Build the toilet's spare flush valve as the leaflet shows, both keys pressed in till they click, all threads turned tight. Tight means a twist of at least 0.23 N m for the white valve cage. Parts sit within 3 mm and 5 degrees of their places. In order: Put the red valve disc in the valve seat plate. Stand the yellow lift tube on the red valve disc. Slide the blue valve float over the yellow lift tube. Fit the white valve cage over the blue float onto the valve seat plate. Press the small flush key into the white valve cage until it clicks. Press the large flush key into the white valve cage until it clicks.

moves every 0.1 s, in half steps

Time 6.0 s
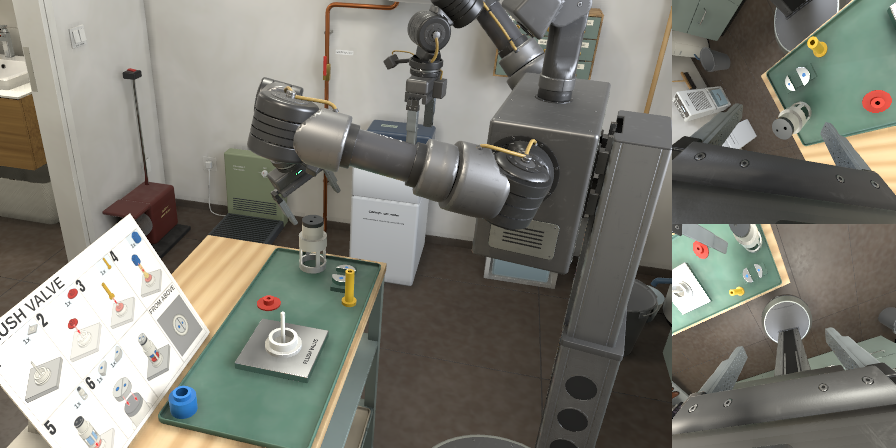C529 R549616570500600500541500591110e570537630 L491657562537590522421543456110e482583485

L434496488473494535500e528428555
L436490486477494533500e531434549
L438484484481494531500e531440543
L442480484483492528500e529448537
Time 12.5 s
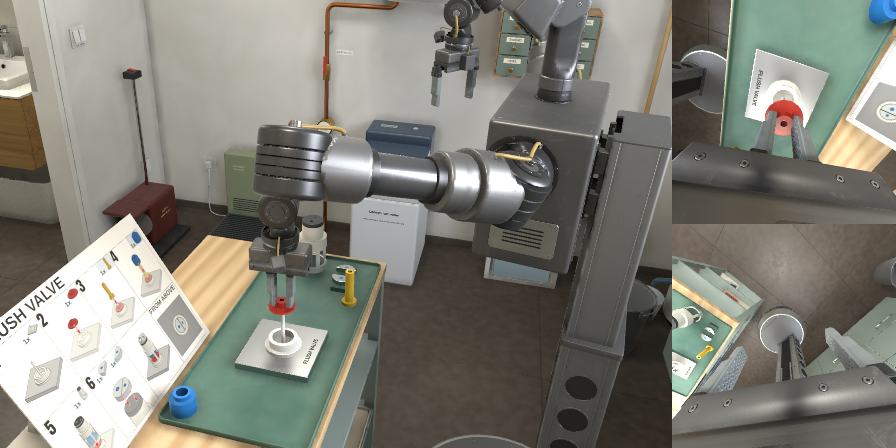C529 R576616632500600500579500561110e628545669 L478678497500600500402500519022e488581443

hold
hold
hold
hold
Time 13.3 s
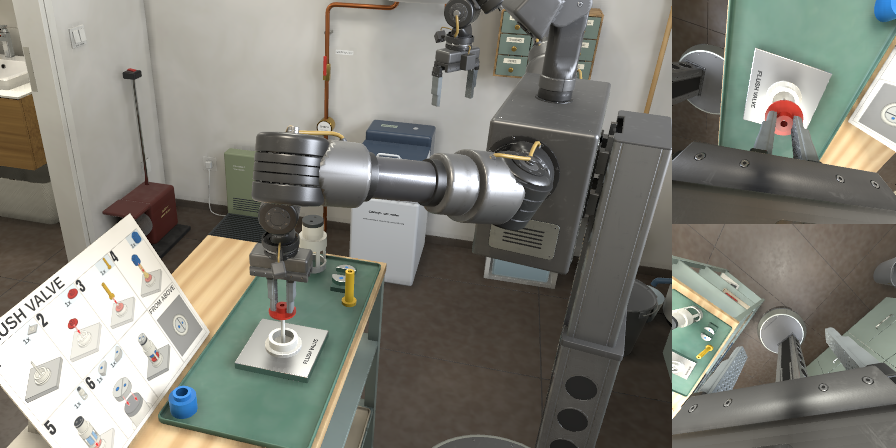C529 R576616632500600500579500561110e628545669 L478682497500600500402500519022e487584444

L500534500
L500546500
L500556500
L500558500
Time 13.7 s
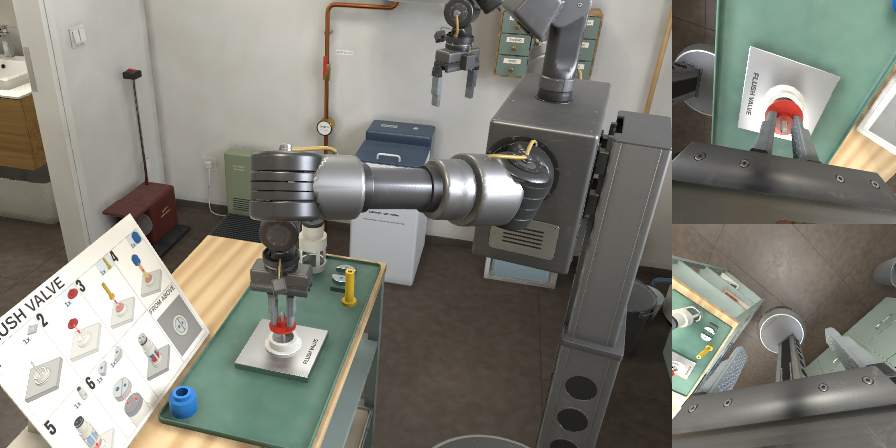C529 R576616632500600500579500561110e628546669 L478690497500600500402500519022e485591445

L500544500e494542500
L500526500e498536494
L500512498e500522492
Le500504498
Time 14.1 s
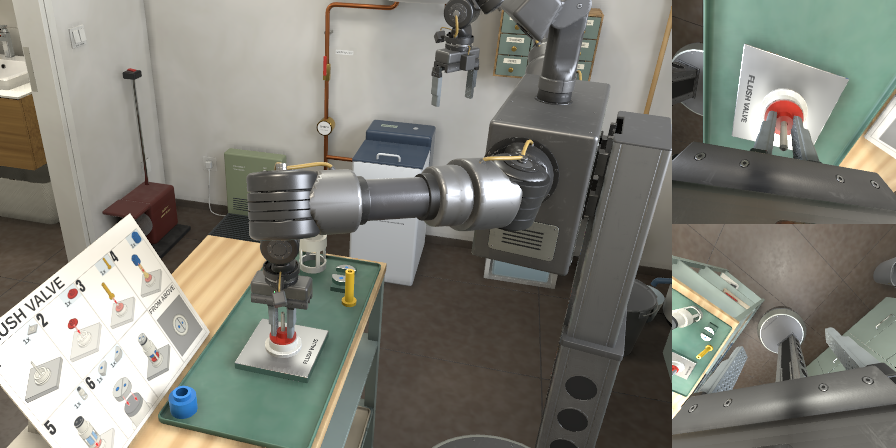C529 R576616632500600500579500561110e628546669 L478696497500600500402500519022e485597444

hold
hold
hold
L502500500500500500520
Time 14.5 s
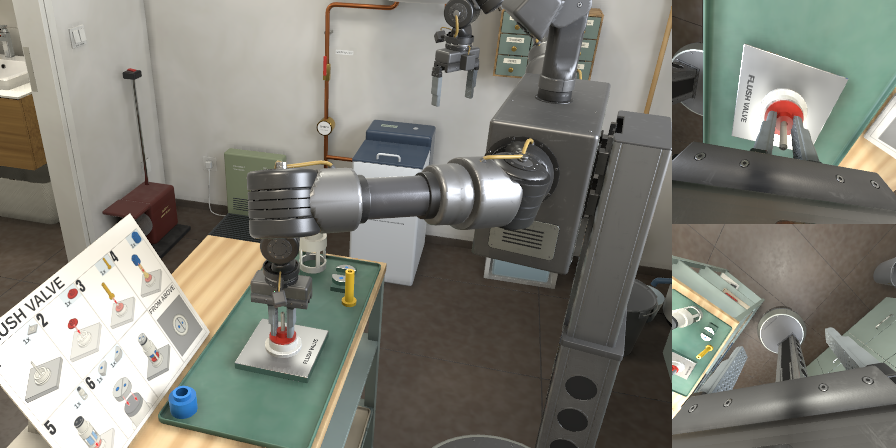C529 R576616632500600500579500561110e628546669 L478696497500600500402500519022e485597444

hold
hold
L500500500
L500490500500502500500
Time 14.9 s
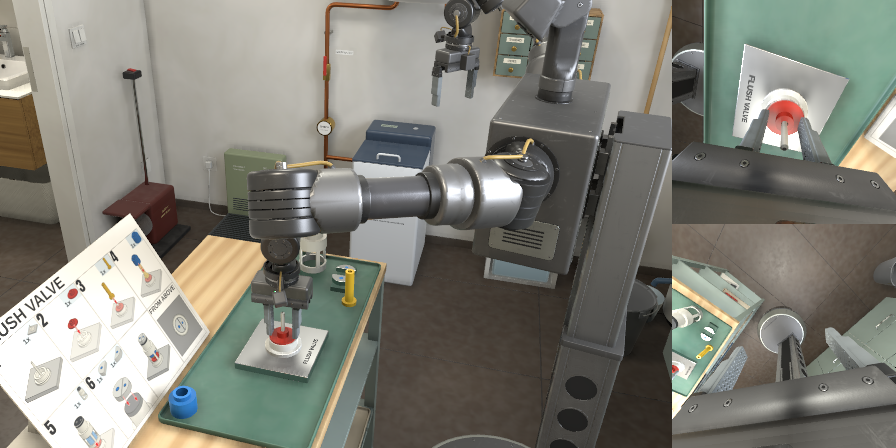C529 R576616632500600500579500561110e628546669 L478696497500600500402500519042e485597445

L500472502
L514454516500506500500
L535450543500514500500
L554454570500520500500
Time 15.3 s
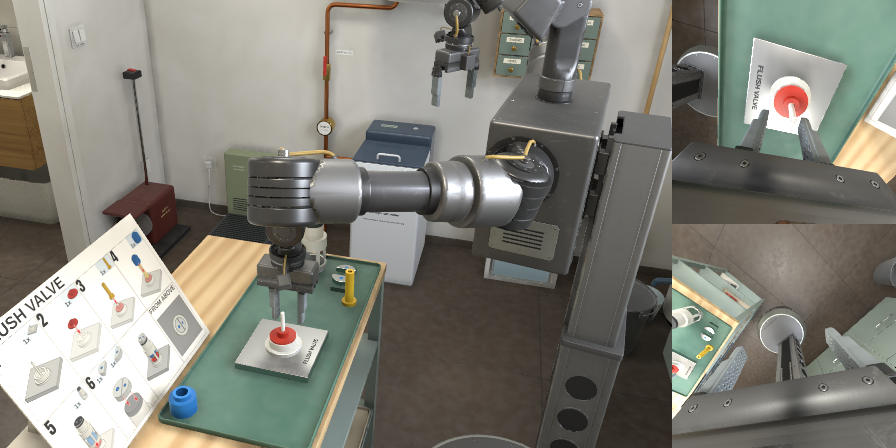C529 R576616631500600500579500561110e628546669 L482688502499600500403499526042e485593446

L564466584500522498500
L566478588500522498500e483476598
L568484588500522500500
L570488588500522500500
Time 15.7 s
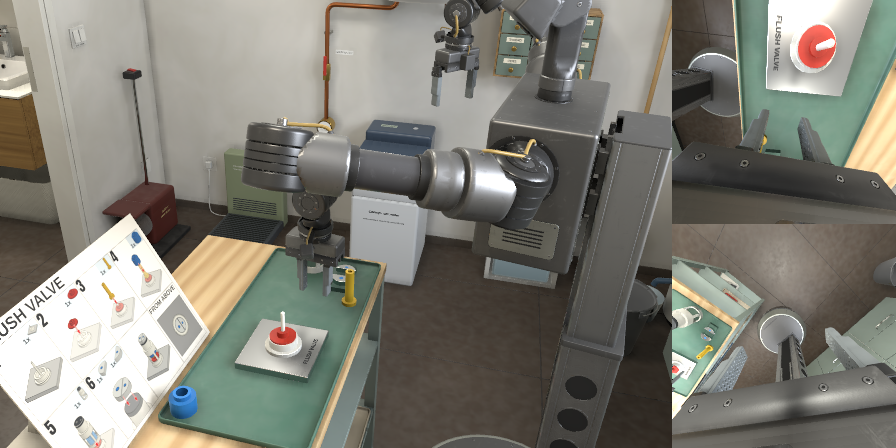C529 R576616632500600500579500561110e628545669 L493684517500600500407500538042e481588464

L572488588500522500500
L568488586500522498500
L566488584500522500500
L552494568500516500500e511490588
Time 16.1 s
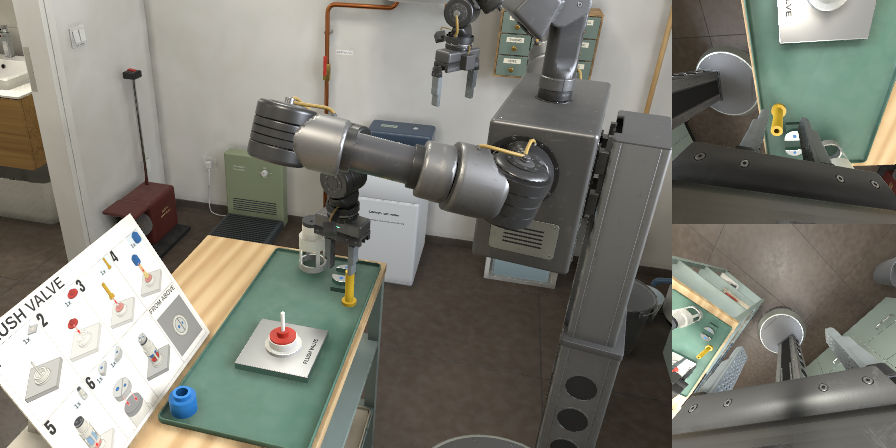C529 R576616632500600500579500561110e628545669 L508681536500600500415500553042e481586486

L537498547500512500500e510492562
L519504525e503500530
L508510508e500506512
L502512500
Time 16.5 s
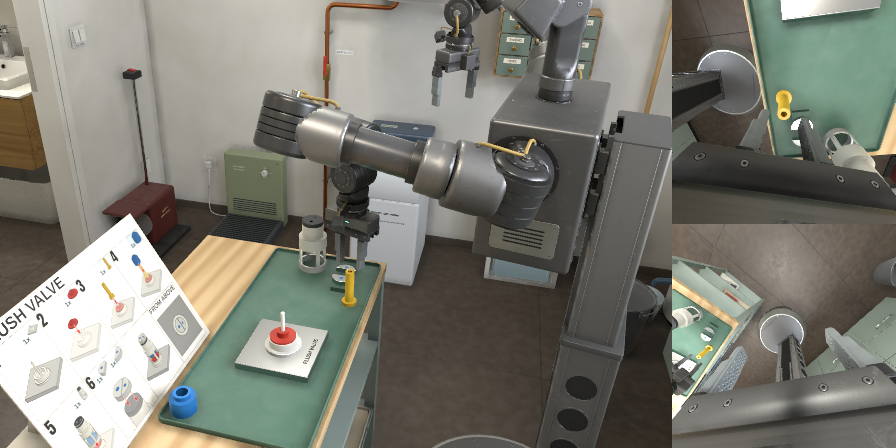C529 R576616632500600500579500561110e628545669 L512682541500600500417500556042e483586496

hold
hold
hold
L500514500
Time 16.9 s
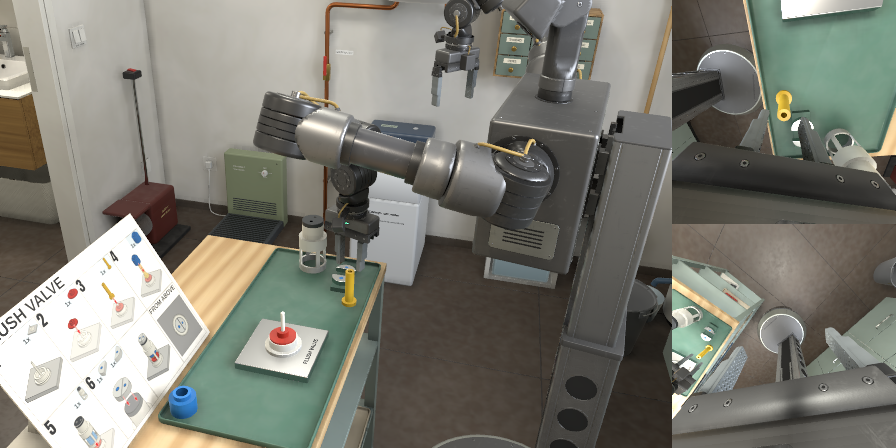C529 R576616632500600500579500561110e628545669 L512683541500600500417500556042e483586496

L498528500
L498544500
L498546502
L502542500
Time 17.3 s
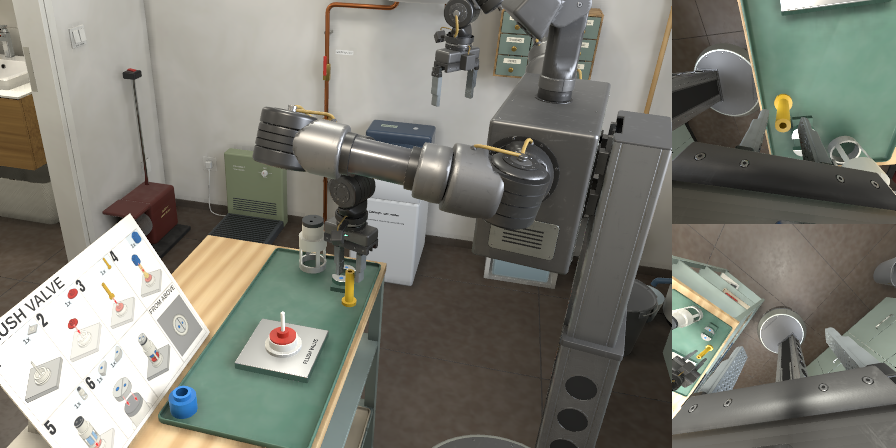C529 R576616632500600500579500561110e628545669 L512691541500600500417500556042e482593497

L502530500
L500514500
hold
L500500498
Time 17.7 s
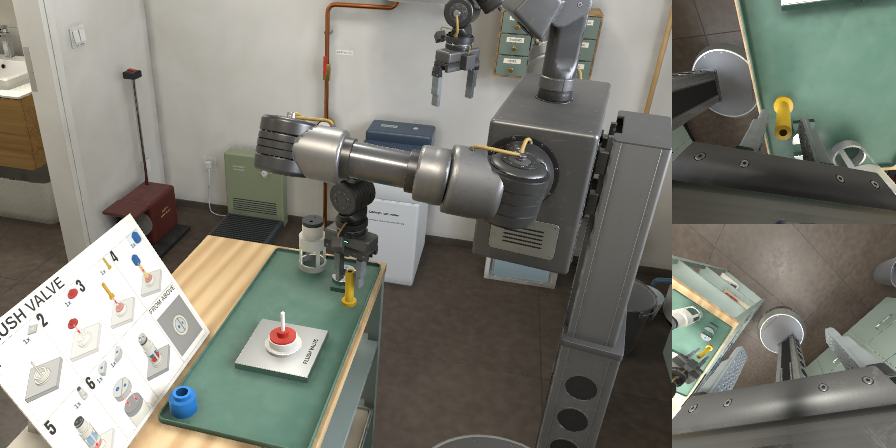C529 R576616632500600500579500561110e628545669 L512694541500600500417500556042e481596498

L500500498500500500471
hold
hold
hold
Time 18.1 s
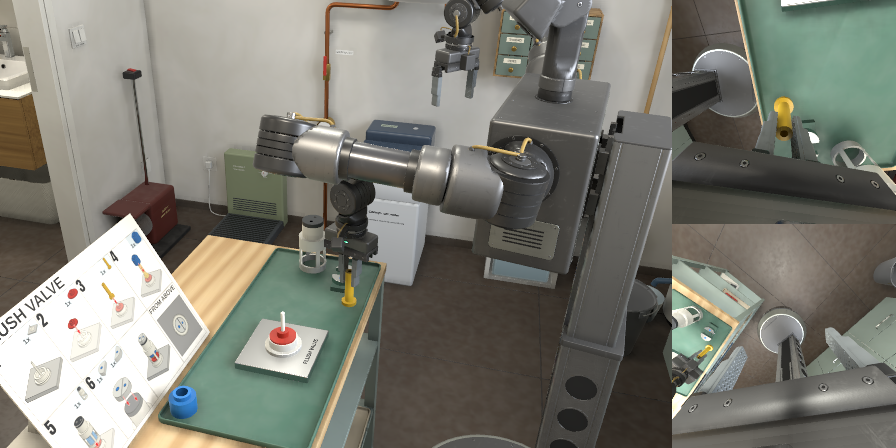C529 R576616632500600500579500561110e628545669 L512694541500600500417500556020e481596498

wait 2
L500496500
L500478500500502500500
L498454496500504500500
L485428480500510500500
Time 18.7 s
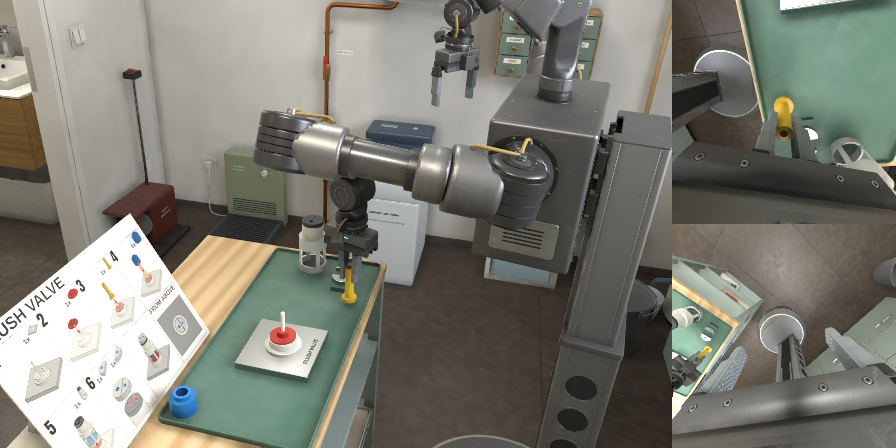C529 R576616632500600500579500561110e628545669 L512690541500600500418500557019e482593497

L469416461500516500500
L452420439500520500500e501432402
L440436422500522498500e503448384
L432454412500522498500e508464376
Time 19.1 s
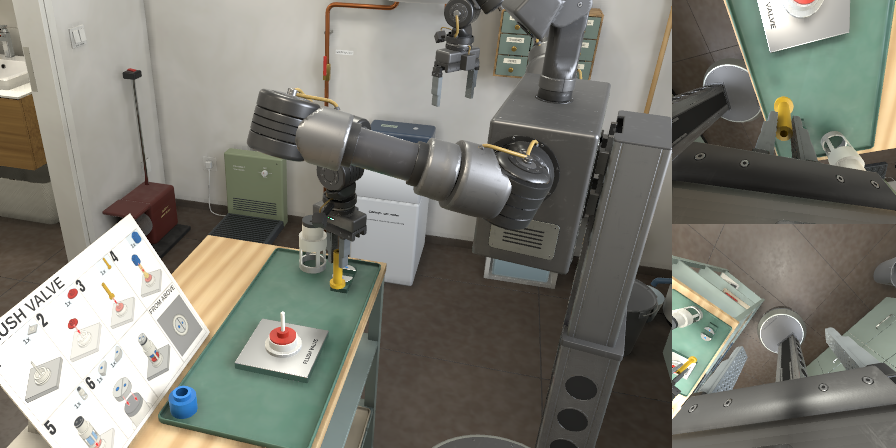C529 R576616632500600500579500561110e628546669 L504675530500600500426500567019e482581479

L431464410500522500500e513476380
L429470406500522502500
L429472408500520500500
L429474408498520500500e529484401
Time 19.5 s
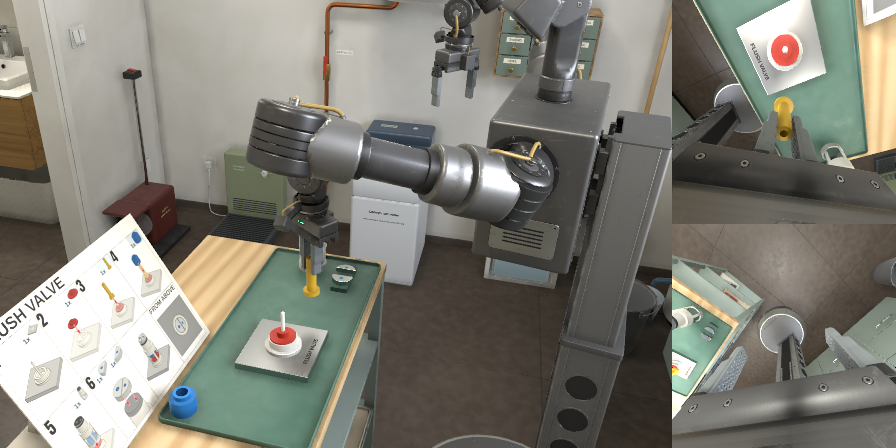C529 R576616632500600500579500561110e628546669 L490668512500600501436500577019e485578455

L432476412498520500500e532474419
L448482432500516502500e528480443
L465492455500510502500
L483504479
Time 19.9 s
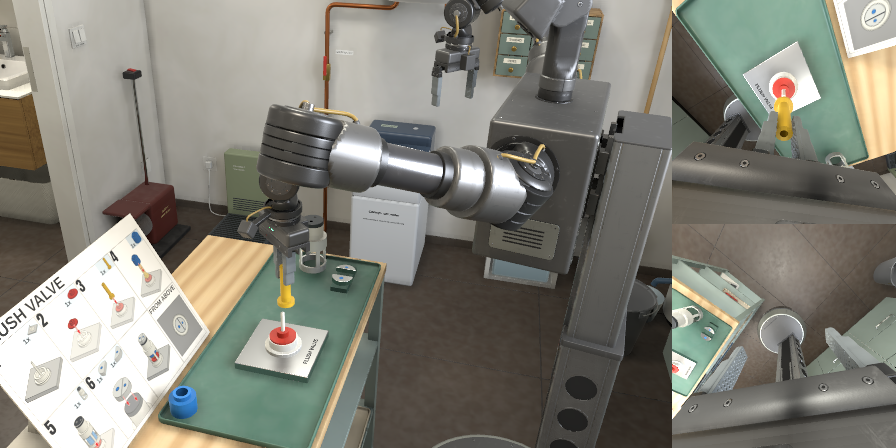C529 R576616632500600500579500561110e628545669 L479665498500600501445500583019e491575442

L492510494498502500500
L498508500
hold
hold
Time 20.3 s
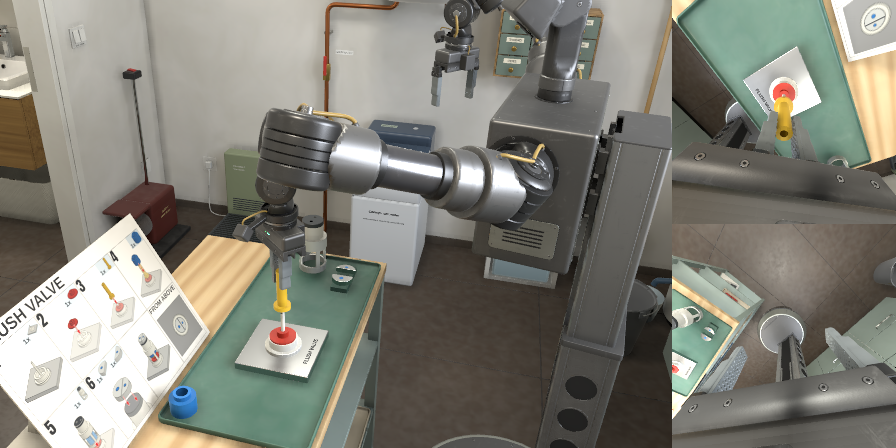C529 R576616632500600500579500561110e628545669 L478666497500600500446500584019e491576442

hold
L500510500
L498520500
L498526500
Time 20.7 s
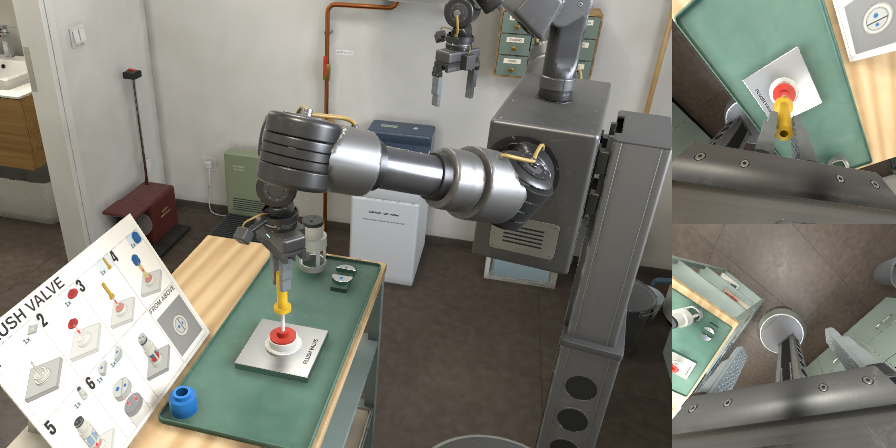C529 R576616632500600500579500561110e628545669 L478668497500600500445500584019e490577442

L498528500
L500542500
L502552500
L500548500
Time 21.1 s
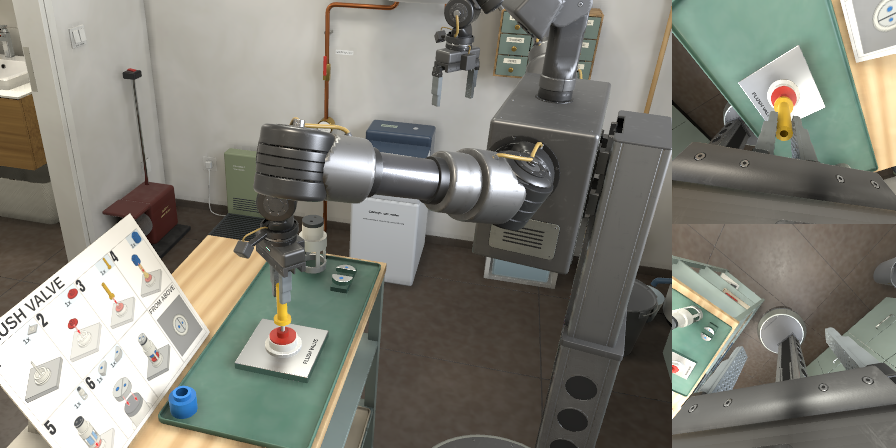C529 R576616632500600500579500561110e628545669 L478675497500600500445500584019e488582443

L500532500
L500516500
hold
hold
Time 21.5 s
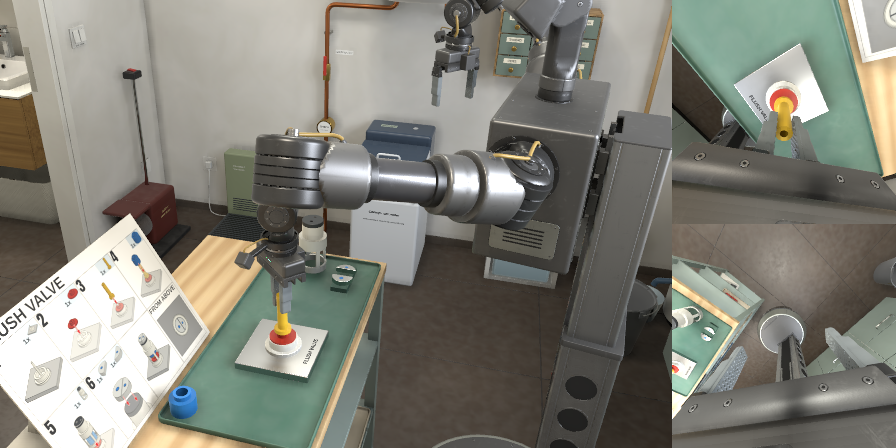C529 R576616632500600500579500561110e628545669 L478680497500600500445500584020e487584443

hold
hold
L500502500500500500519
hold
hold
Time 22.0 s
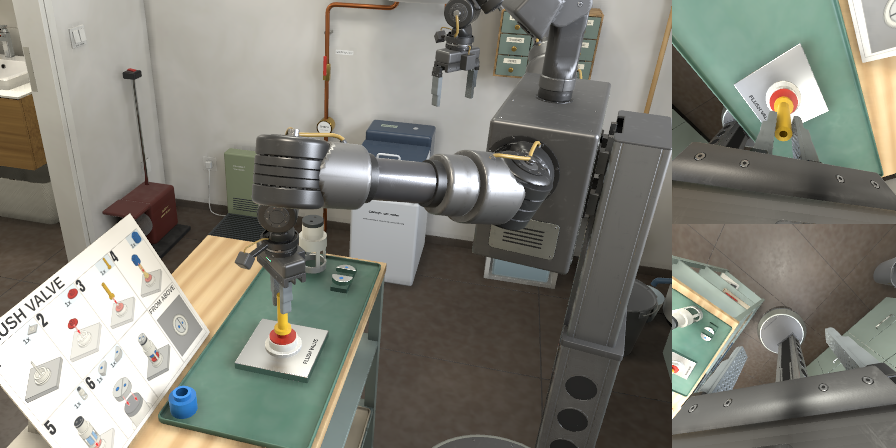C529 R576616632500600500579500561110e628545669 L478680497500600500445500584029e487584443

hold
hold
hold
L500488498
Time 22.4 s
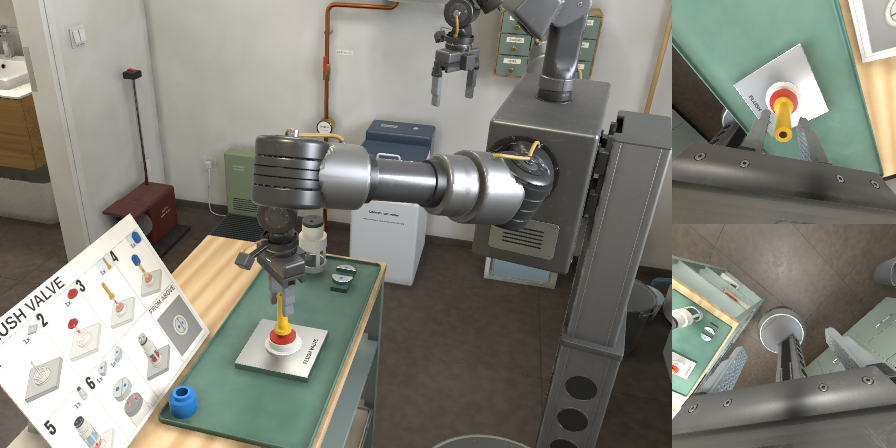C529 R576616632500600500579500561110e628545669 L478680497500600500445500584038e487585443

L496468496500502500500
L479464479500508500506
L451480453500514500500e517490466
L430504430500518500512e517504458
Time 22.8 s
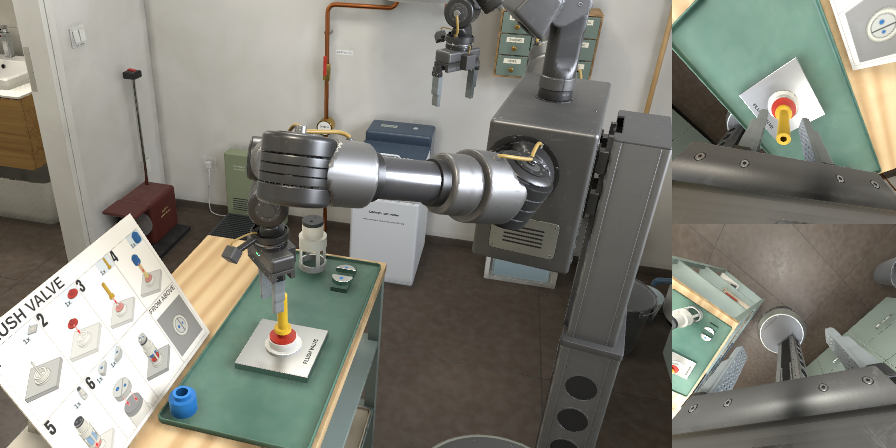C529 R576616632500600500579500561110e628545669 L472675491500600500451500587050e489582439

L418522420500522500500e515514458
L418534420500522500506
L420538422500522500500e503538478
L420540424500522502505e501540482
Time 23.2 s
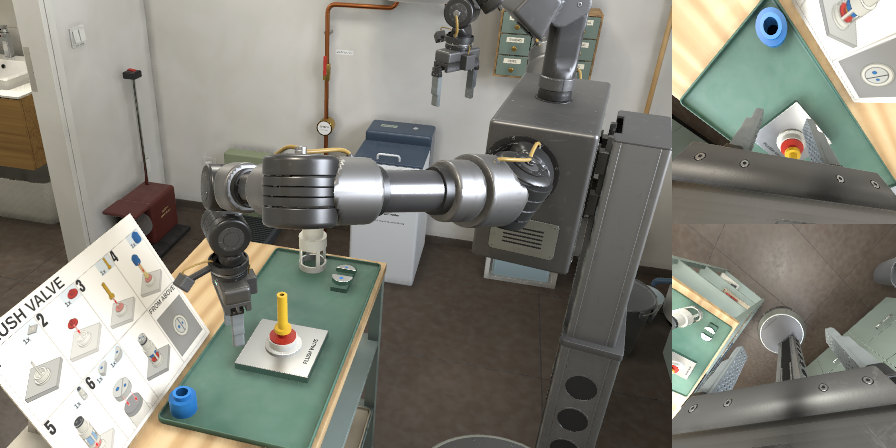C529 R576616632500600500579500561110e628545669 L456682475501600500465500594061e491586433

L420540424500522502500e496542492
L422540424500522502505e492542502
L424538426500520502500e490542508
L438534438498516502500e488536516
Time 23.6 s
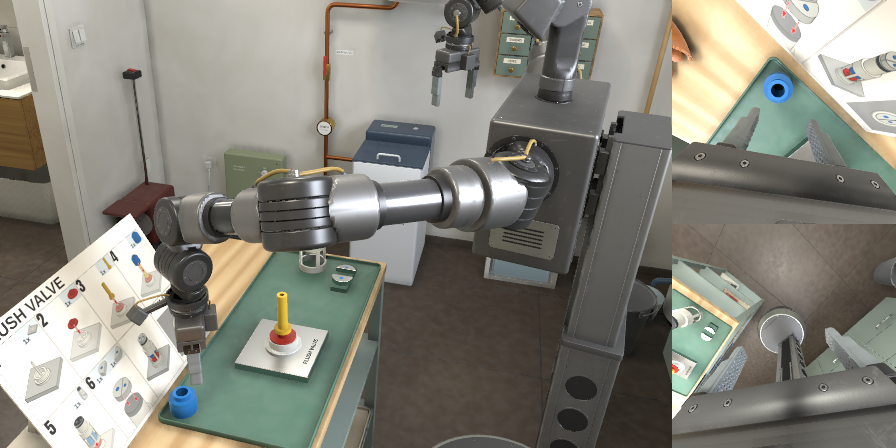C529 R576616632500600500579500561110e628545669 L441689460500600501478499598066e490595433

L459528461498512502500e490526516
L479520481e494520508
L492516494e496510508
L498512498500500500503e498508502
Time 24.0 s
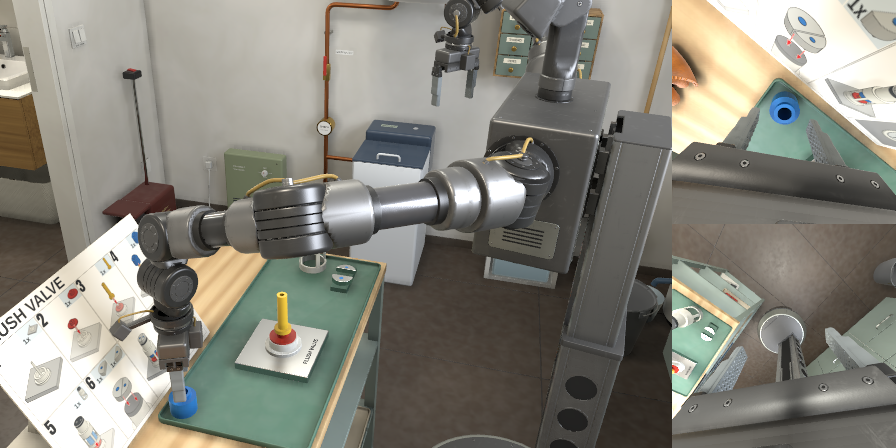C529 R576616632500600500579500561110e628545669 L437693456500600500482500598066e489599435

hold
hold
hold
hold
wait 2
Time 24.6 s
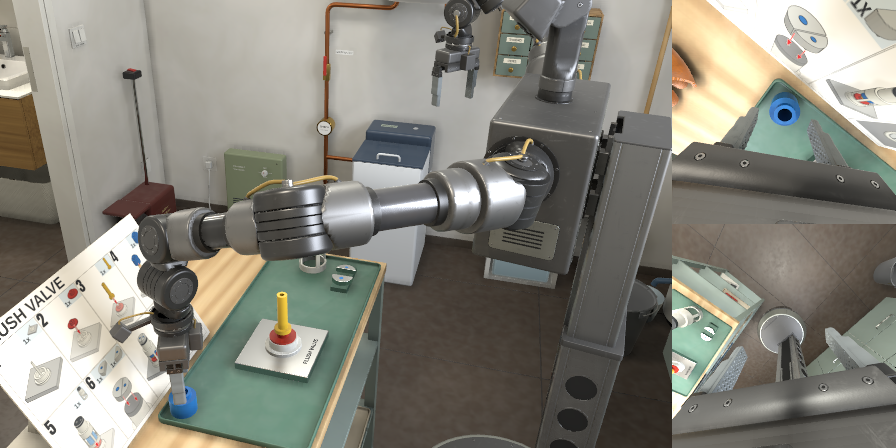C529 R576616632500600500579500561110e628546669 L437694456500600500482500598069e488599435

L500512502
L500526502
L500540502
L500544500
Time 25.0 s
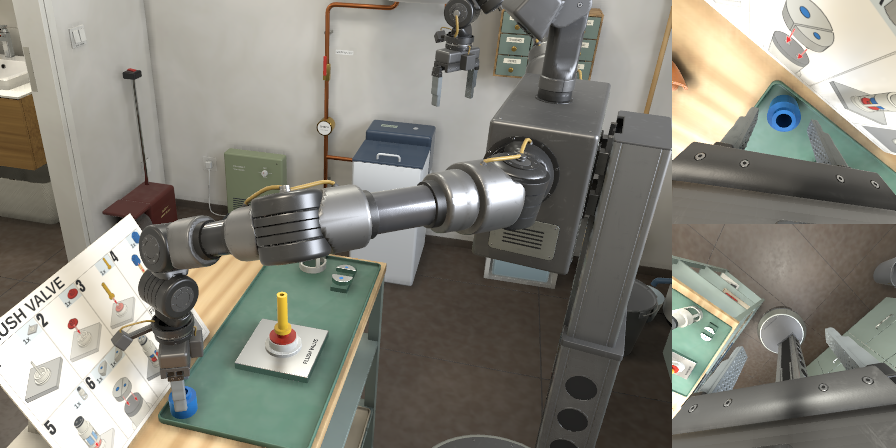C529 R576616632500600500579500561110e628546669 L437699457500600500482500598069e488602436

L500540500
L500528500
L500514500
hold
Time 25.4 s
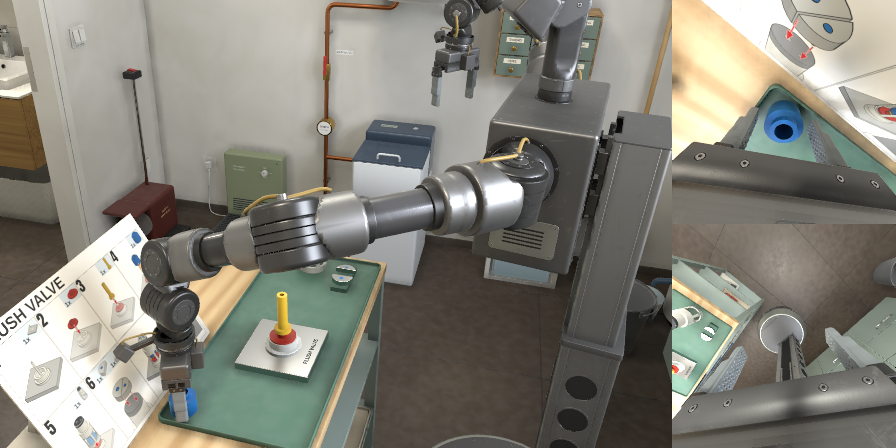C529 R576616632500600500579500561110e628546669 L436705456500600500482500598069e487606437

hold
L500500500500500500466
hold
hold
hold
